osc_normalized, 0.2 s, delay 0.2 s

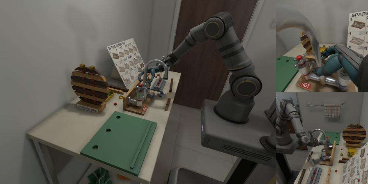R 505 -45 140, 5 79 -62, 100 -6 0, 40, tips 13 13 104, 20 66 106, 6 66 105. Base. Camera 303 693 493, 27 -83 -49, -94 -34 6

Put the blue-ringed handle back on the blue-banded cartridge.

[-0.004, -0.041, 0.031, 0.000, 0.000, 0.000, 0.01, 0.000, 0.000, 0.000, 0.000, 0.000, 0.000, 0.000, 0.000, 0.000, 0.000, 0.000, 0.000]
